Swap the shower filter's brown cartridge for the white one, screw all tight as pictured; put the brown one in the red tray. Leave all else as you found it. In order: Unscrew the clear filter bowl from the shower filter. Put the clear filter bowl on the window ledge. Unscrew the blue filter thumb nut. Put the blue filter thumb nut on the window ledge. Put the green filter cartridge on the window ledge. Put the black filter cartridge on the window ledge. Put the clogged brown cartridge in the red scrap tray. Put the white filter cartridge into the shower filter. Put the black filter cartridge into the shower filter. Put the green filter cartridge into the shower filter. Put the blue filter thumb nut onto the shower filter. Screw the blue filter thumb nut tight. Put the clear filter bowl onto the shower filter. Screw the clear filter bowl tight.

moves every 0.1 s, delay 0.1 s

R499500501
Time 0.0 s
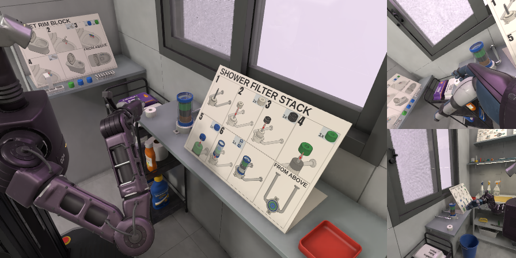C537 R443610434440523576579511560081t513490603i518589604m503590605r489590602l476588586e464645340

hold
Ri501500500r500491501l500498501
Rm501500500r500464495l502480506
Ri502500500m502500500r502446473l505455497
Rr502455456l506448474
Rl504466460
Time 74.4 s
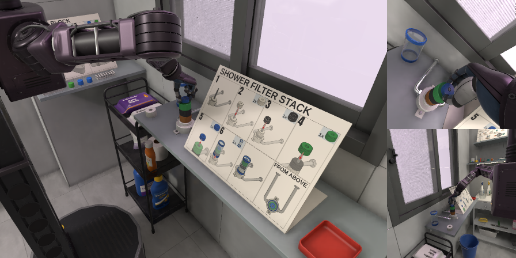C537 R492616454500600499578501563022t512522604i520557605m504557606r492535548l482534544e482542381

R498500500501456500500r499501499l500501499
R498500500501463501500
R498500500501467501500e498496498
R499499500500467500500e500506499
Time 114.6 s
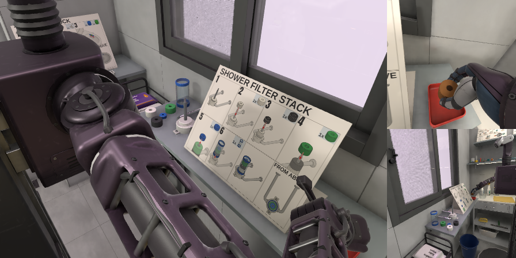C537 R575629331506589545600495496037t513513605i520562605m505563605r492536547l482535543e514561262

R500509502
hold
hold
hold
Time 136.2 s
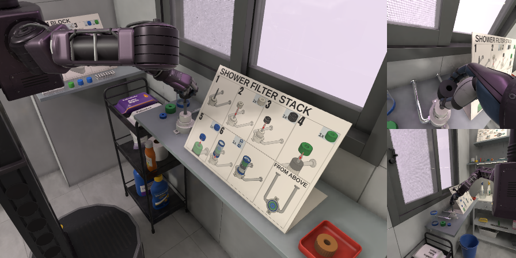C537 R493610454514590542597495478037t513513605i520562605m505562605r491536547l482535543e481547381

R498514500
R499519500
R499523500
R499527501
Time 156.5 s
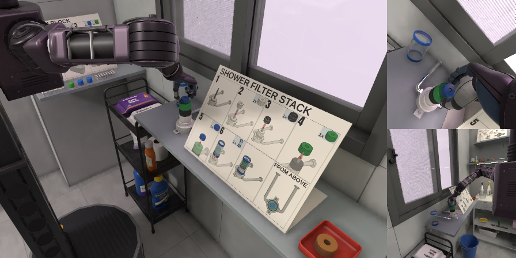C537 R492616454500600499571501571041t513513604i520566605m505566605r492534555l482533550e479546376

R500500501501463501500
R500499501501466500500e499500498
R501499501501466500500e501510500
R500500500500465500500e502519500
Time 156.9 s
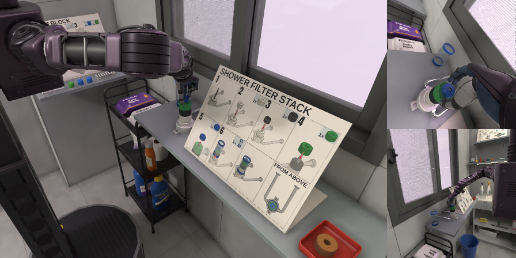C537 R492616454500600499521501598041t513513604i520566605m505566605r492534555l482533550e477547371

R499500500500463500500
R499500500500457500500
R499499502501452500500
R498499502501456500500
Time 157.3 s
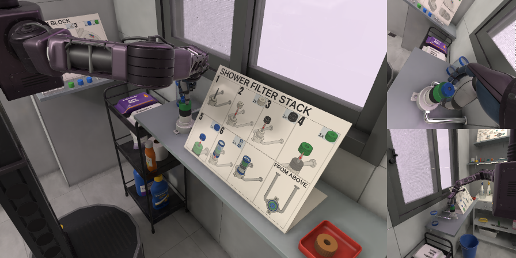C537 R492616454500600499467501594041t513513604i520566605m505566605r492534555l482533550e479554374

R498499501501466500500
R498499501500481500500
hold
hold
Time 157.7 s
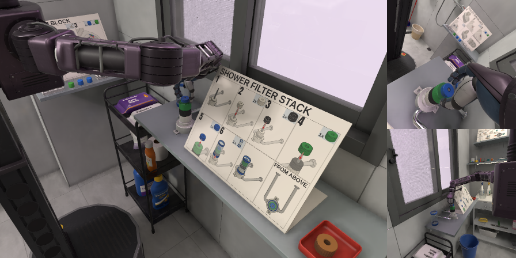C537 R492616455499600501426499568041t513513604i520566605m505566605r492534555l482533550e482556384

hold
hold
R499500500t500505500i500495500m500496500
hold
Ri500495500m500496500
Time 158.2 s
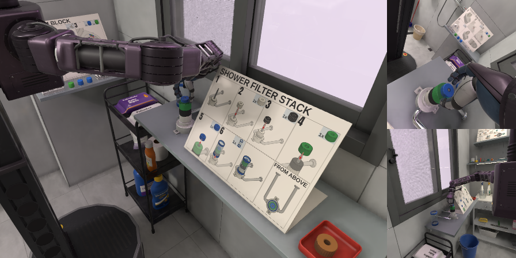C537 R492616455500600500426500567039t513513604i520565605m505566605r492534555l482533550e482556384

R499499500t500504500i500495500m500496500
R499499500500501500500t500504500i500495500m500496500
Rt500504500i500495500m500496500
Rt500504500i500495500m500496500
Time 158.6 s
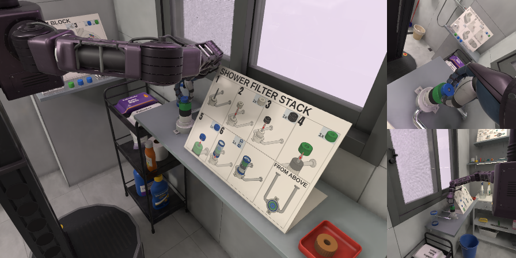C537 R492616454500600500427500568028t513519605i520558605m505560605r492534555l482533550e482556384

Rt500499500i499500500m500496501
R499500500500501499500m500498501
R499500500500503500500t500506499i499496499m500499500
R500500500500514500500t501512498i500493499m500497498r500500498l501500498
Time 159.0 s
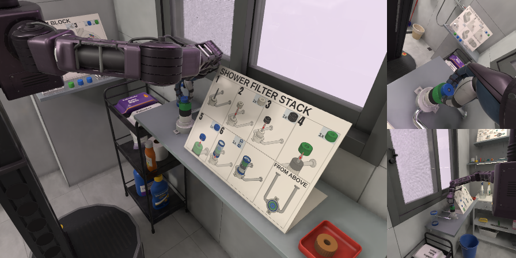C537 R492616454500600500427500569027t513518605i519557606m505557606r492534555l482533550e482556383

R500500500500527500500
R499500500500539500500m500495498r500500497
R499500500500547500500t501510498i498492498l500500498
R499500500500546500500t501511497r500500498
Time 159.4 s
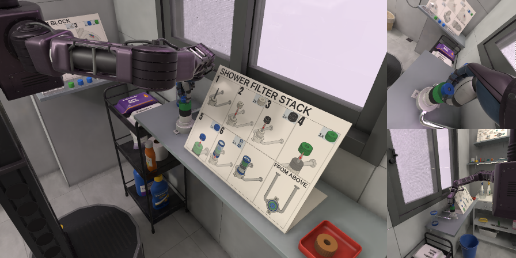C537 R492616454500600500464500593023t512521605i521557606m506558605r492534553l482533548e480556376

R499500500500542500500t502512497i498491497m499494498r500500498l500500498
R499500500500540500500t502513496r500500498
R499500501500539500500r500500498l501501498
R499500501500540500500t503513497r500500498
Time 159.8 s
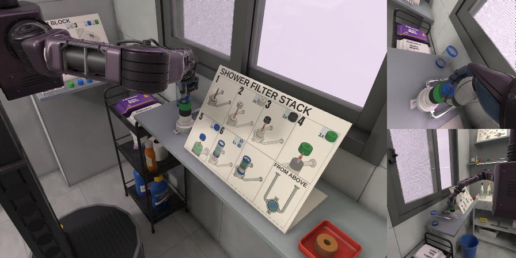C537 R492616454500600500523501597023t512522604i520556605m505557605r492534551l482533546e477554369

R499500501500543500500e504502507
R499500501500548500500i499491498r500501498l500500498
R499499501500551499500
R499500501500552499500
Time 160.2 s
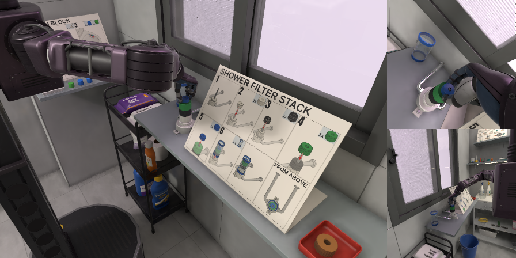C537 R492616454499600500577501564023t512521604i520556605m505557605r492534549l482534544e478555372

R498500502500550500500
R498500502500546501500r500501499l500501500e509444565
R499500501499547500500e501433573
R500499500498549500500e492448570
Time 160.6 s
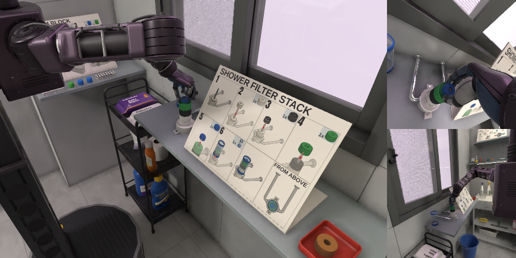C537 R492617455499600502600501499023t511522604i521556606m505557605r492535548l482534543e483546392

R499499500498552500500e489467561
R499499500499552500500e488480551
R499499500499548500500t505513496i498490497r499501499e489489540
R499499500499541501500e491494529
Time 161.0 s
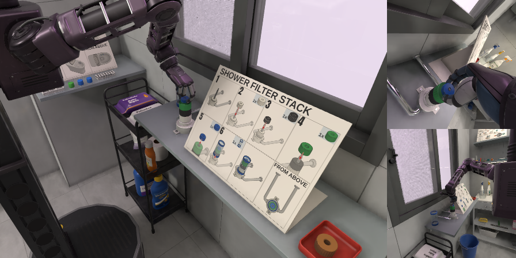C537 R492617454500600501574500432023t512521604i521556606m505557605r492535547l482535543e480530417

R499499501499529501500
R499499501500514500500e497499509
hold
R498499501500500500500
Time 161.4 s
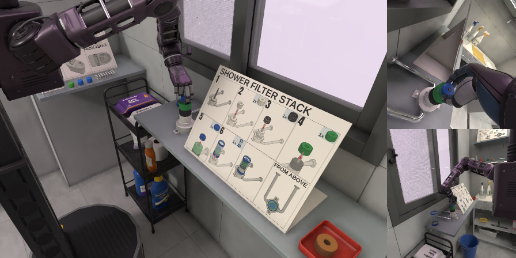C537 R492617454500600501547500412023t513521604i520556605m505557605r491536547l482535543e477529425

hold
Rt501507499i499495499m500498500
Rt499500500i500499500m500499500e498497503
Rt500498500i500502500m500502500
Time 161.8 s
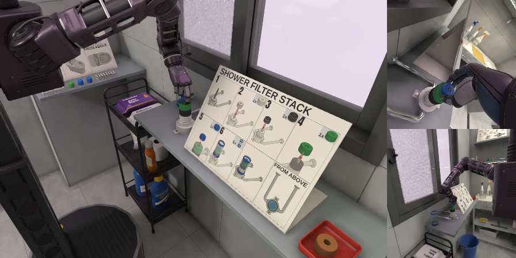C537 R492617454500600500547500412023t513521604i520556606m505557605r491536547l482535543e477529425

R499499501500499500500t500496500i500504500m500504500e497496504
R499500501500492500500t500492500i500509500m500508500r500500501l500500501
R499500500500479500500t500494500i499509500m500509500r501497503l501498502
R499499499500467500500i500505500m501505500r500499504l500498505e502495485
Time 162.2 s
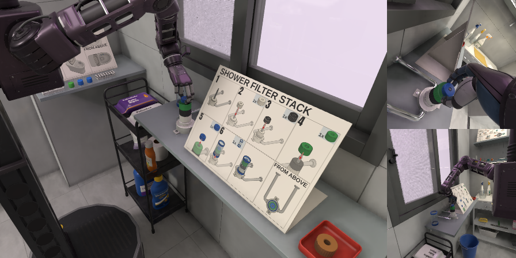C537 R492617455500600500554500416035t513515604i520563606m505563605r491536547l482535543e476527427

R499499499500456500500r500498504l500499503e505497475
R498499500500451500500r500500505l500500502e508501465
R498499500500449500500m500499500l500500501e510507456
R498500501501449500500r500500503l500500501e512519443
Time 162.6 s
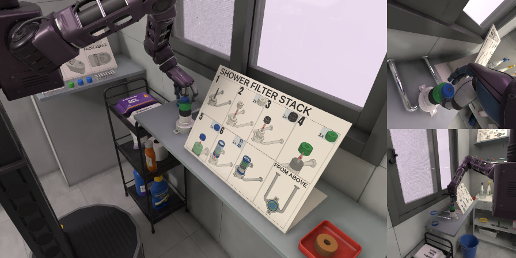C537 R492616454499600500594501465041t513513604i520566606m506566605r492534553l482533547e478525417

R498500501501448500500r500500502l500500501e510530432
R499500500501449499500l500500501e504539428
R499500499501450499500l500500501e497541430
R499500499501450500500l500500501e490537438
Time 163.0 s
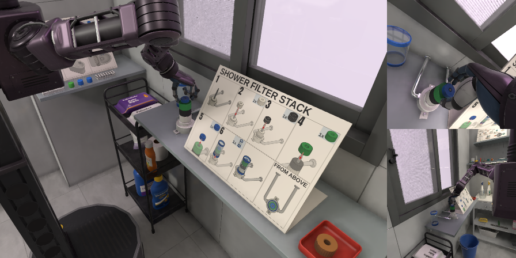C537 R492617455499600500592501539040t513513604i520566606m505566605r492534555l482533548e481536391

R500500499500451500500l501500502e488529454
R500500500500453500500
R500499500501459500500
R500499501501464500500e497498495
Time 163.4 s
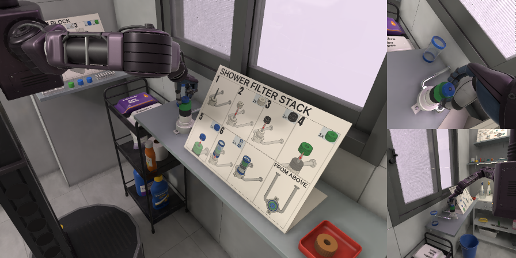C537 R492617454500600499546501589040t513513604i520566606m505566605r492534556l482533550e478547372

R501499501501466500500e499509496
R501499501501465500500e501516499
R500500500500465500500e503521502
R499500501500461500500
